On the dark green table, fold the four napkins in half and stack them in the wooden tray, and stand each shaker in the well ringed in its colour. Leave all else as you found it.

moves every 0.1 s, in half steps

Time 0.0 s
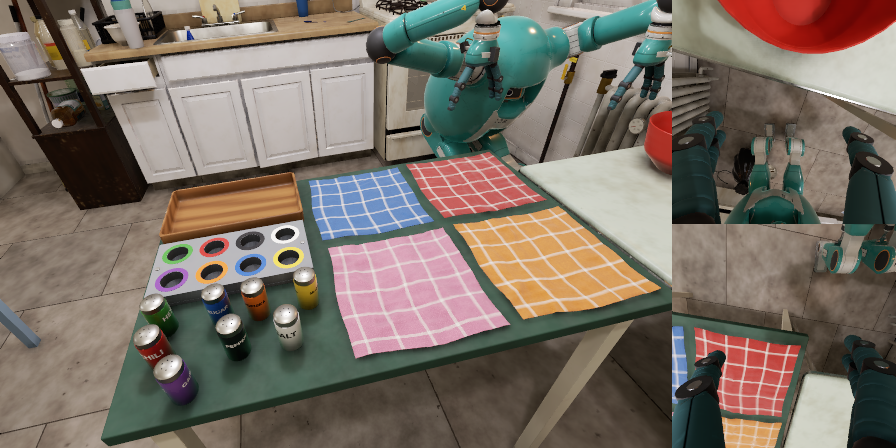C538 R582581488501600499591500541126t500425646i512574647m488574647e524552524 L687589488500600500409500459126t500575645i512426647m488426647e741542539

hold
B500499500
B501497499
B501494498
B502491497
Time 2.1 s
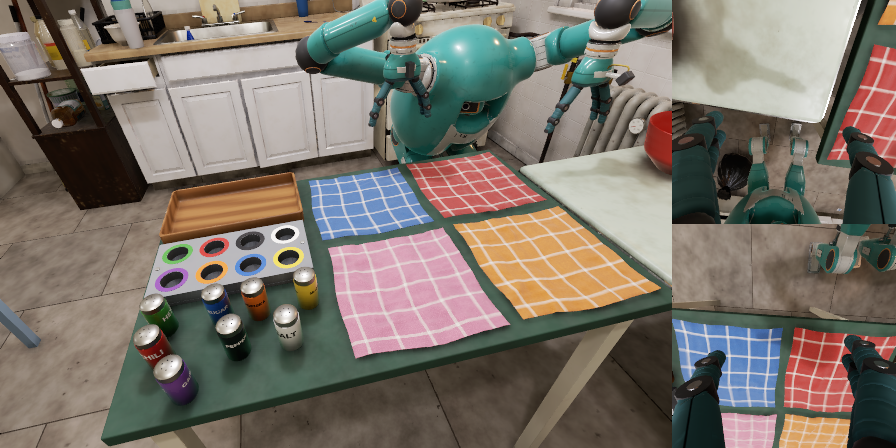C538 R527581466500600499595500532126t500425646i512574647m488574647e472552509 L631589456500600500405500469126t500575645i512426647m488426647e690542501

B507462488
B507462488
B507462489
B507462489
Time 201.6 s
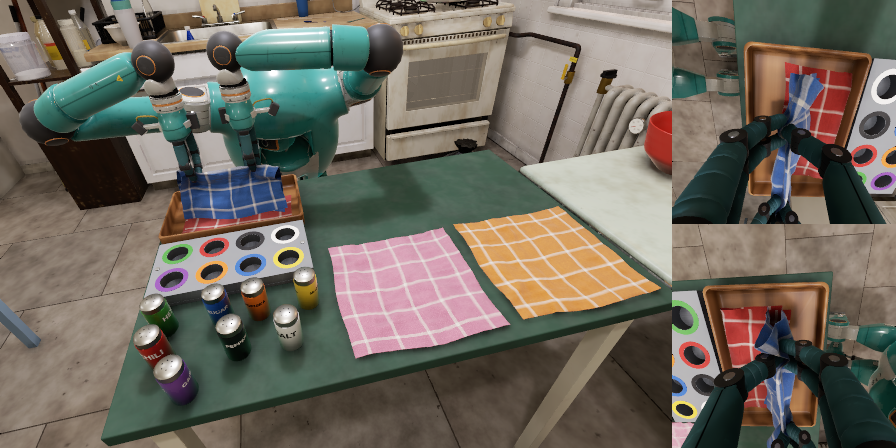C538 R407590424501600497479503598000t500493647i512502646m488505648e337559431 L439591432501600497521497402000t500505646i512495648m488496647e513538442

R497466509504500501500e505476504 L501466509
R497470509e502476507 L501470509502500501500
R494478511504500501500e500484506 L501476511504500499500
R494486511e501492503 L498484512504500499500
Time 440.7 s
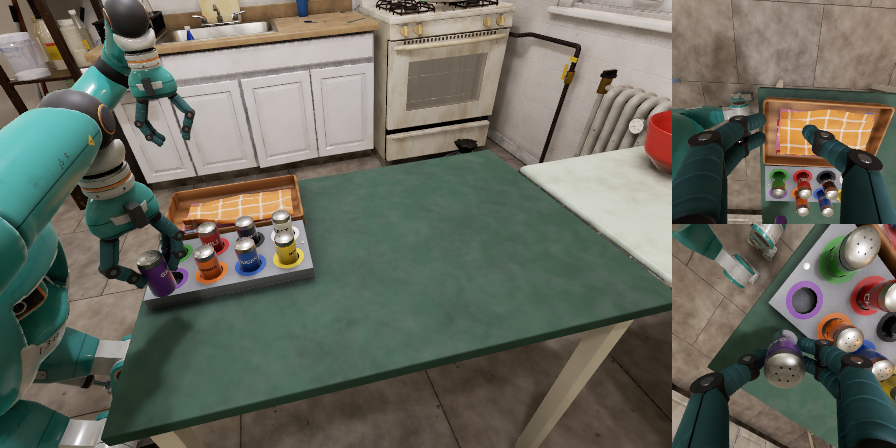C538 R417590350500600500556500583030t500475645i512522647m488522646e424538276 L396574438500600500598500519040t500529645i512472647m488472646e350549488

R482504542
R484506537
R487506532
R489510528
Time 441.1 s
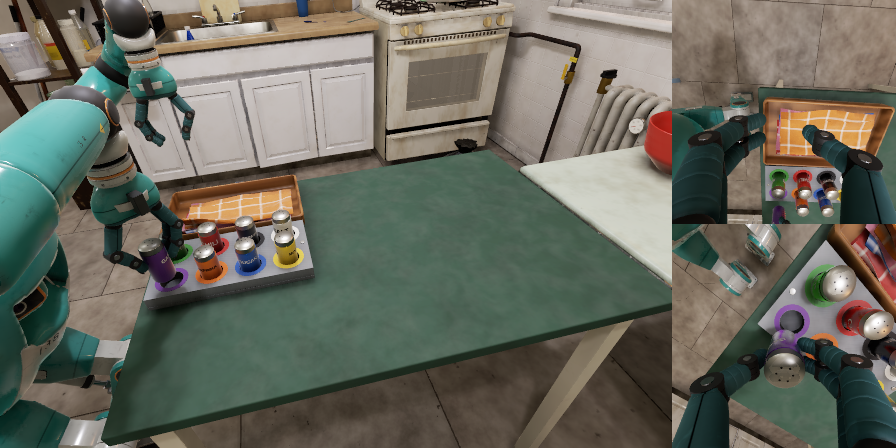C538 R413591358500600500556500583030t500475645i512522647m488522646e426537285 L396574438500600500598500519040t500529645i512472647m488472646e350549488

R490516524
R492522518
R495522509
R497518501
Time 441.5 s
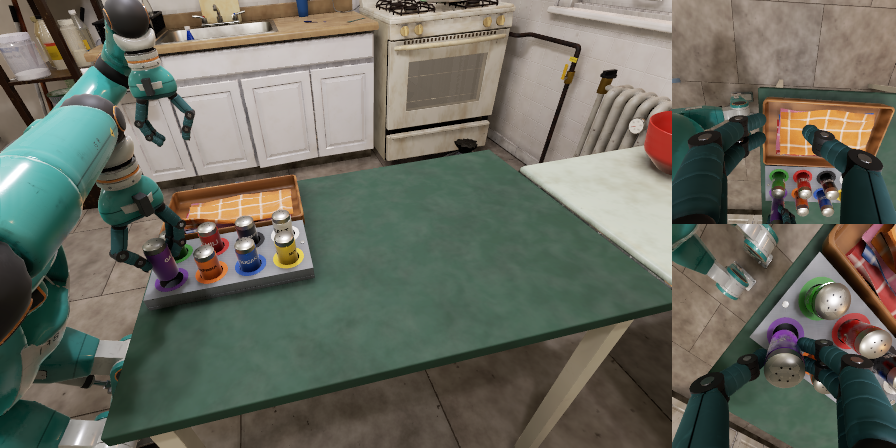C538 R411596362500600500556500583030t500475645i512522647m488522646e427538289 L396574438500600500598500519040t500529645i512472647m488472646e350549488

R500510500
hold
R500500500
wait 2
R499502502
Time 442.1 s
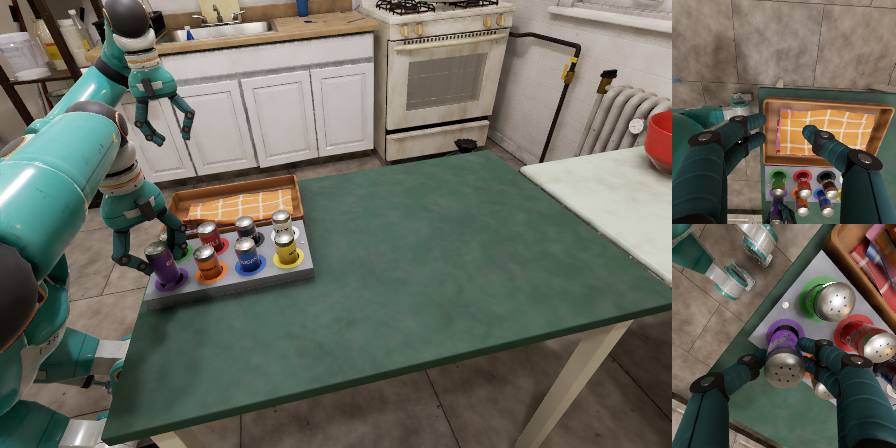C538 R411597362500600500556500583030t500475645i512522647m488522646e428539289 L396574438500600500598500519040t500529645i512472647m488472646e350549488

R499506504
R499506504
R499506502
R500508500
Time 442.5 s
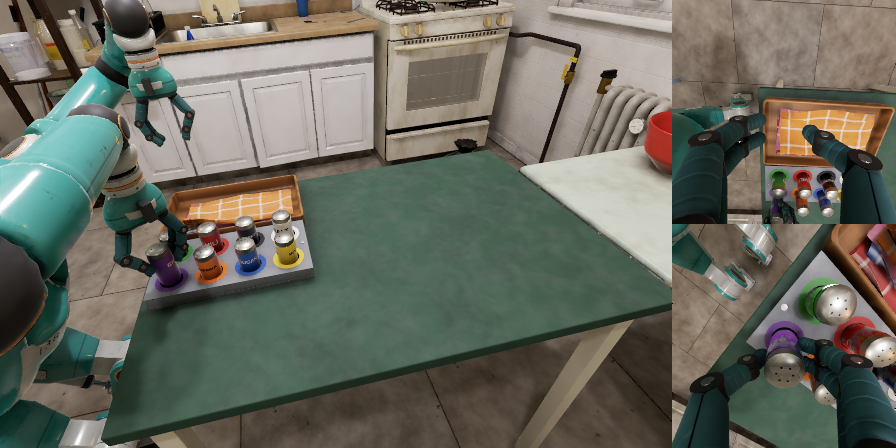C538 R411599363500600500556500583030t500475645i512522647m488522646e428539290 L396574438500600500598500519040t500529645i512472647m488472646e350549488

R500510500
R500512500
R500512500e500500500
R500512500e498496499
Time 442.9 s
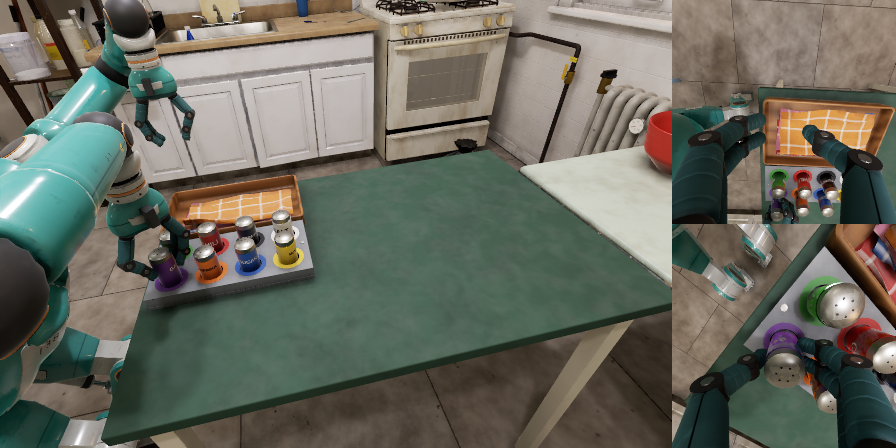C538 R411601363500600500556500583030t500475645i512522647m488522646e428540290 L396574438500600500598500519040t500529645i512472647m488472646e350549488

R500512500e500500500
R500510500e502504501
R500510500e504506501
R500508500
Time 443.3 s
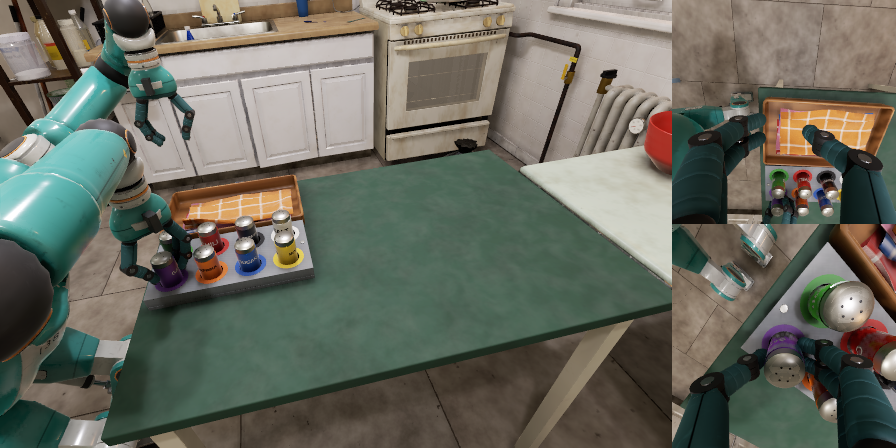C538 R411604363500600500556500583030t500475645i512522647m488522646e429541290 L396574438500600500598500519040t500529645i512472647m488472646e350549488

R498506499
hold
R500502500
hold
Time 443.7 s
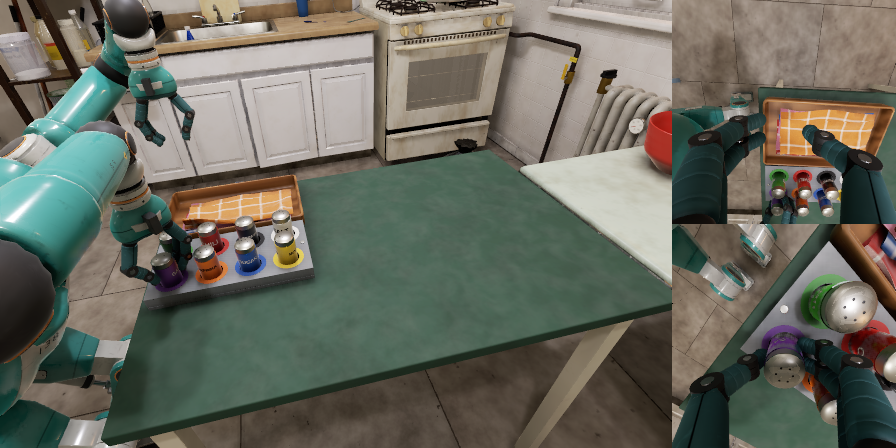C538 R411604363500600500556500583030t500475645i512522647m488522646e429541290 L396574438500600500598500519040t500529645i512472647m488472646e350549488

hold
Rt500510497i500491497m500493498
Rt500503499i500497499m500498499
Rt500499500i500501500m500501500
Rt500498500i500502500m500502500
Rt500497500i500503500m500503500
Rt500496500i500504500m500504500
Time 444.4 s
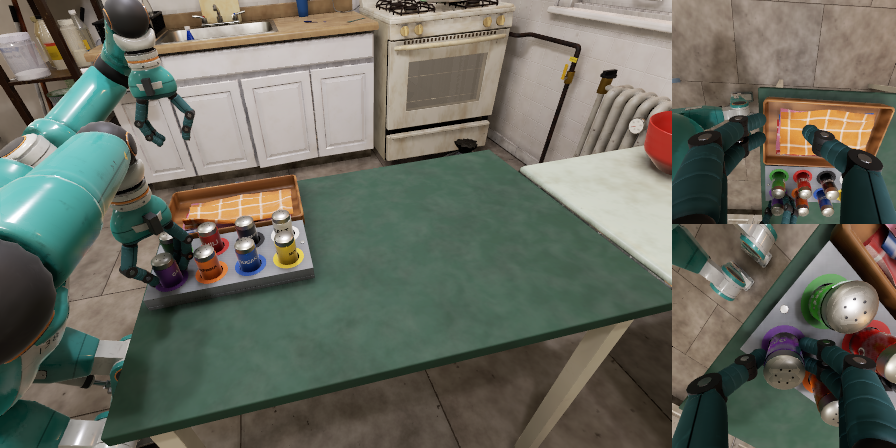C538 R411605363500600500556500583036t500472645i512525647m488525646e429541290 L396574438500600500598500519040t500529645i512472647m488472646e350549488

Rt500491500i500510500m500510500
Rt500493500m500508500
Rt500496500
hold
hold
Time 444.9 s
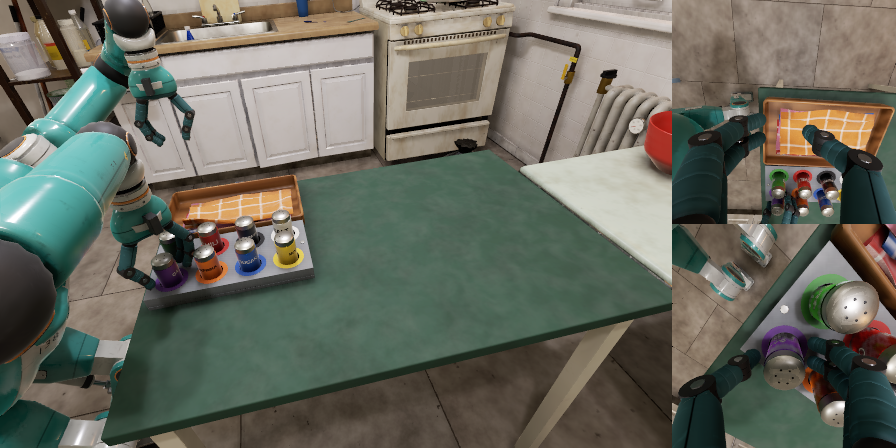C538 R411605363500600500556500583051t500465645i512534647m488533646e429541290 L396574438500600500598500519040t500529645i512472647m488472646e350549488

hold
R500490500t500499500i500501500m500501500
R500480500
R500474500m500501500
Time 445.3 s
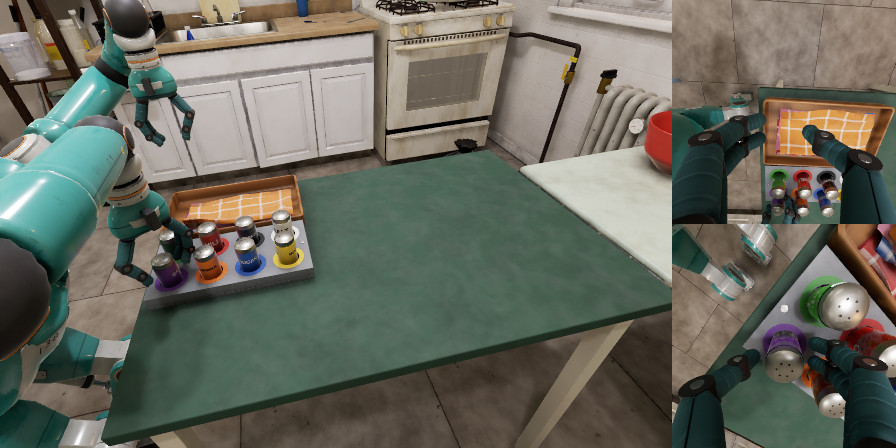C538 R411602363500600500556500583053t500465645i512535647m488534646e428540290 L396574438500600500598500519040t500529645i512472647m488472646e350549488

R500472500t500499500
R500468500
R501464498
R500460494
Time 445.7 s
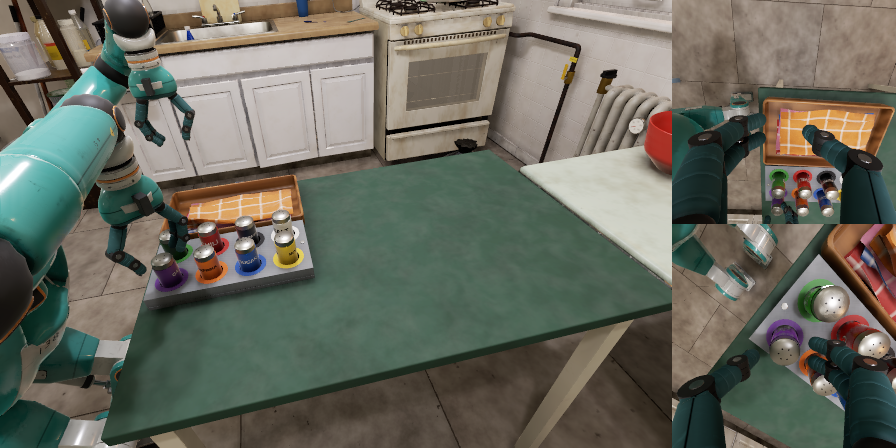C538 R411594363500600500556500583053t500464645i512535647m488534646e427538289 L396574438500600500598500519040t500529645i512472647m488472646e350549488

R499456489
R500456481
R501456473t500496500i500504499m500505500e482480471
R501464466t500487500i500513499m500513500
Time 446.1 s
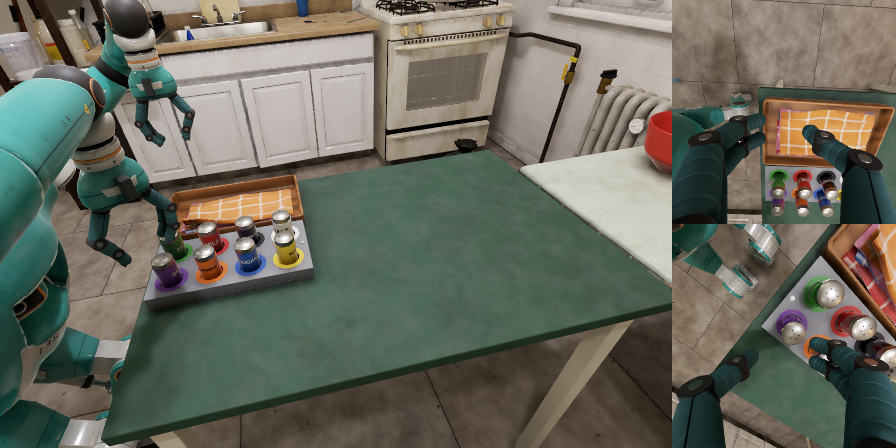C538 R411584358500600500556500583058t500462645i512537646m488537646e424534285 L396574438500600500598500519040t500529645i512472647m488472646e350549488

R501470465t500480500i500520500m500521500
R502474463t500476500i500524500m500524500
R502478461
R504480457
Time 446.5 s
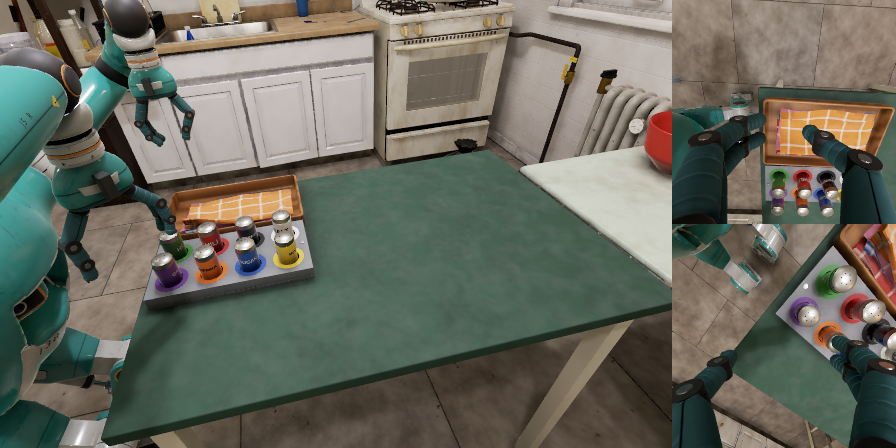C538 R412579349500600500556500583107t500437646i512561647m488561647e421533277 L396574438500600500598500519040t500529645i512472647m488472646e350549488

R504480455
R506482451
R506484451
R504486451
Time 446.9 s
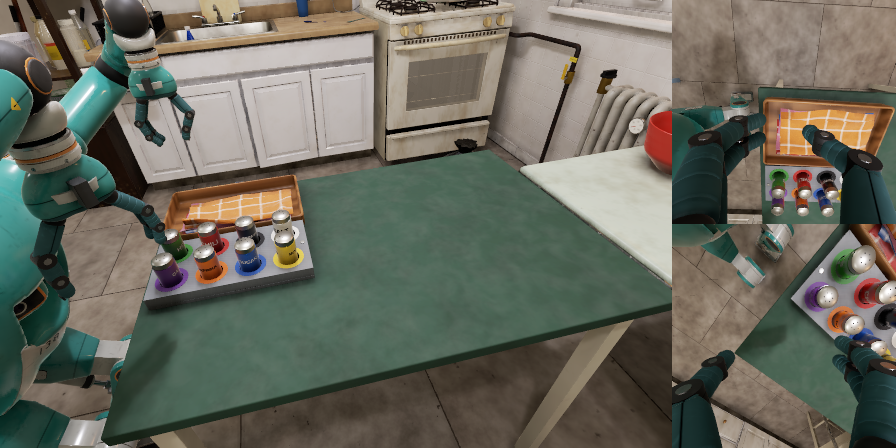C538 R413575338500600501556500583110t500436645i512563646m488563647e418535267 L396574438500600500598500519040t500529645i512472647m488472646e350549488

R504488449e476504456
R506490449
R506492451
R507494454
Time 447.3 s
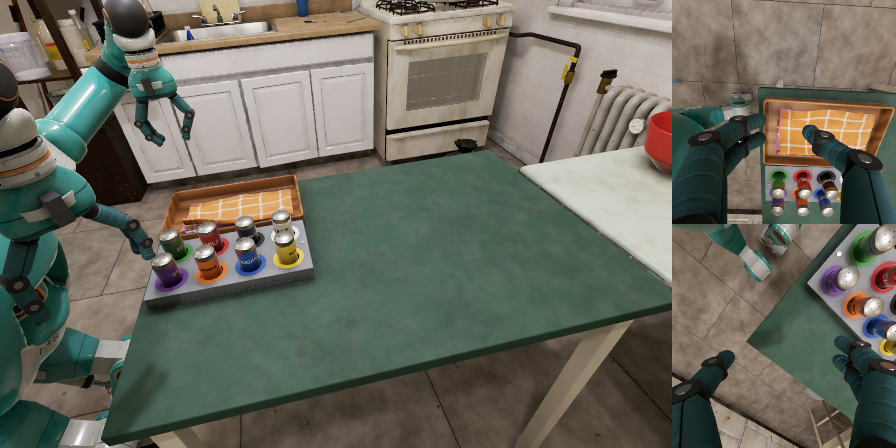C538 R414573327500600500556500583110t500436645i512563646m488563647e413537257 L396574438500600500598500519040t500529645i512472647m488472646e350549488

R506494456
R506496458
R504498461
R504500468
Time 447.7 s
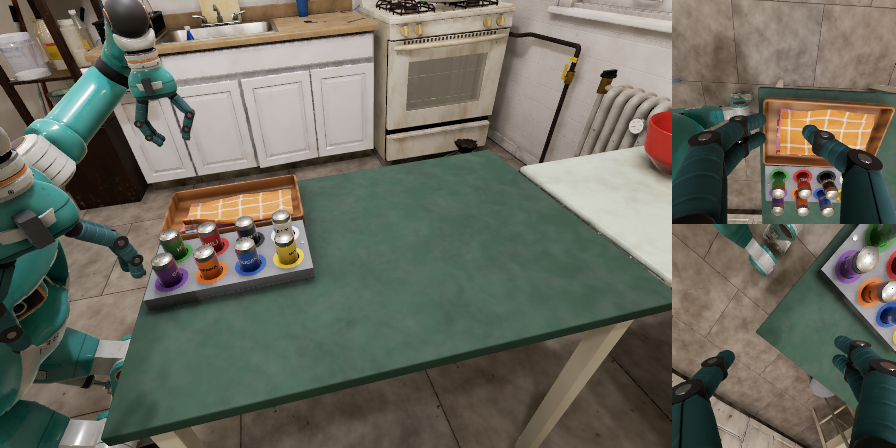C538 R415572318500600500556500583110t500436645i512563646m488563647e409540249 L396574438500600500598500519040t500529645i512472647m488472646e350549488

R502500473
R501500484
hold
hold
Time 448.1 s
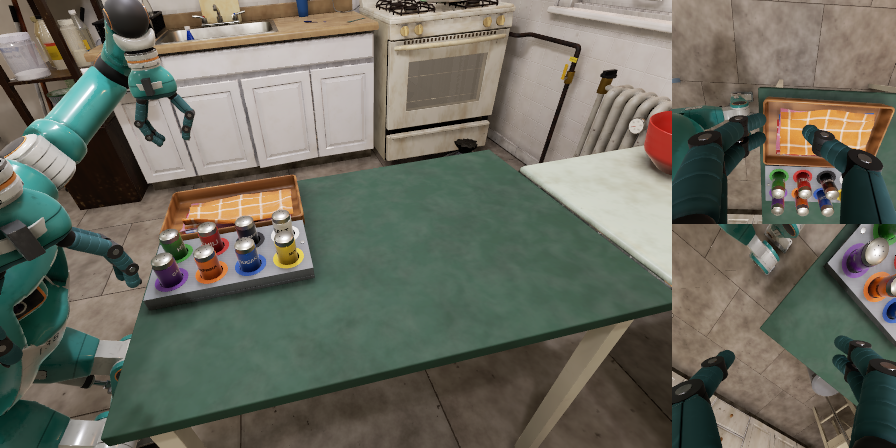C538 R415572315500600500556500583110t500436645i512563646m488563647e407542246 L396574438500600500598500519040t500529645i512472647m488472646e350549488

hold
hold
hold
hold
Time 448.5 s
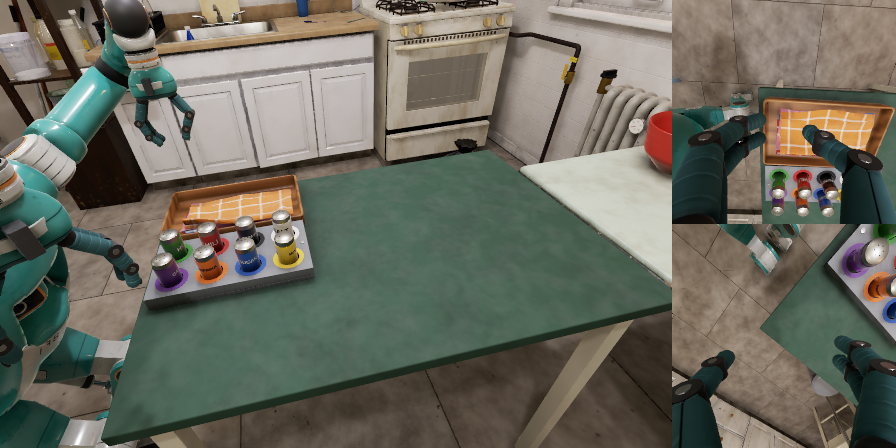C538 R415572315500600500556500583110t500436645i512563646m488563647e407541246 L396574438500600500598500519040t500529645i512472647m488472646e350549488

hold
hold
hold
hold
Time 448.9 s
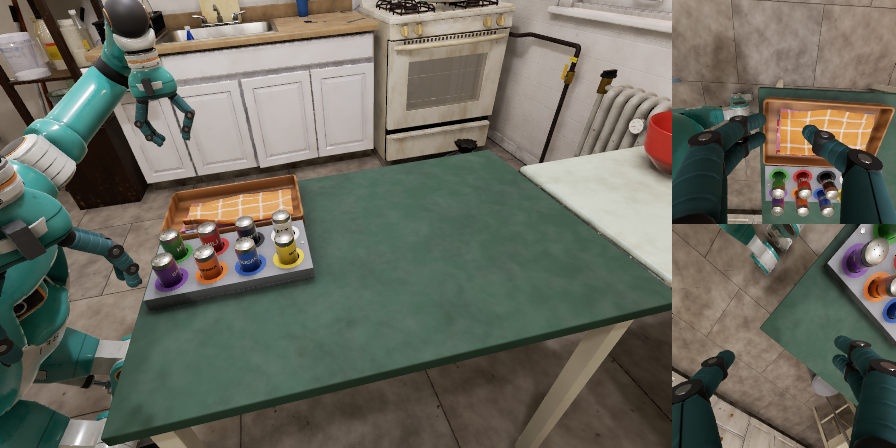C538 R415572315500600500556500583110t500436645i512563646m488563647e407541246 L396574438500600500598500519040t500529645i512472647m488472646e350549488

done
